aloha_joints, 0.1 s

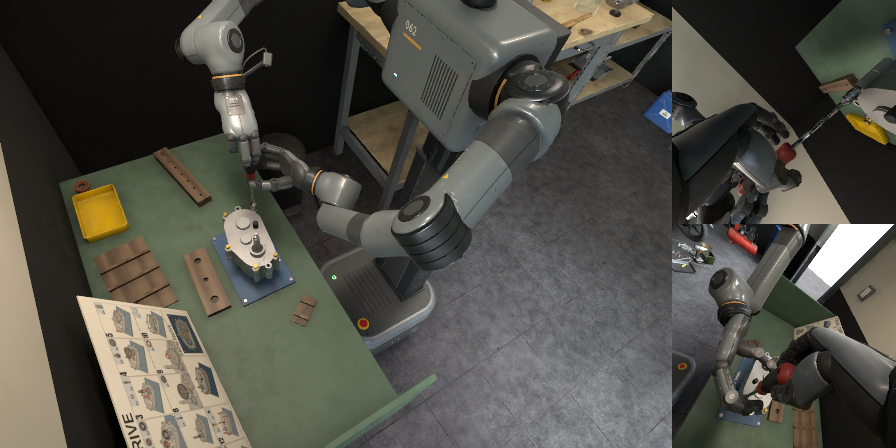R joints 46 71 -49 107 -76 59 138, 470 -114 1153, -1 -1 -100, 21 98 -1, 26, tips 16 26 124, 25 68 125, 6 68 124, -13 42 56. L joints 75 36 -119 103 -65 -52 51, 468 -112 1084, 94 -35 -1, 35 93 14, 52, tips 17 -12 123, 27 -81 125, 6 -81 124, -16 -81 121. Torso joints 844. Base. Camera 682 495 1807, -36 -45 -82, -86 50 10
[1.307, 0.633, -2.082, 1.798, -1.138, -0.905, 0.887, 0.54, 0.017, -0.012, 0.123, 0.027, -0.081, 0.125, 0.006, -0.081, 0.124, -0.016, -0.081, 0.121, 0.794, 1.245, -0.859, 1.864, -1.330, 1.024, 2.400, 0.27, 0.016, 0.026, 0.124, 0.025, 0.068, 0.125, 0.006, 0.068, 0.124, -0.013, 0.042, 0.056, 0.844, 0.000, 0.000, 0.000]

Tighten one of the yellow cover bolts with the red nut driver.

[1.306, 0.633, -2.082, 1.797, -1.137, -0.904, 0.887, 0.55, 0.017, -0.012, 0.123, 0.026, -0.081, 0.124, 0.006, -0.081, 0.124, -0.016, -0.081, 0.121, 0.801, 1.330, -0.876, 1.982, -1.508, 0.881, 2.826, 0.12, 0.018, 0.041, 0.120, 0.024, 0.059, 0.123, 0.006, 0.060, 0.122, -0.013, 0.041, 0.057, 0.844, 0.000, 0.000, 0.000]
